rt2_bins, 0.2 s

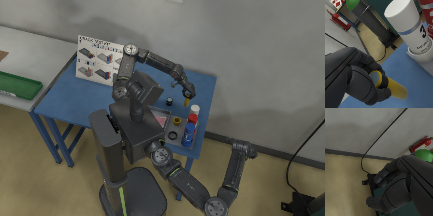R 480 -347 213, 1 0 -100, 100 0 1, 27, tips 13 20 104, 17 59 105, 3 59 105, -10 59 102, -23 61 92. L 493 168 136, 1 1 -100, -64 77 0, 23, tips 13 -21 104, 18 -56 106, 3 -56 105, -10 -49 102, -23 -52 92. Base. Camera -258 -655 1356, 36 52 -78, 86 -50 6

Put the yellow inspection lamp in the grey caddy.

0 128 128 128 128 128 128 170 128 128 128 128 128 128 128 128 128 128 128 128 128 128 128 97 109 133 126 128 111 230 128 128 128 128 128 128 128 128 128 128 128 128 128 128 128 128 128 128
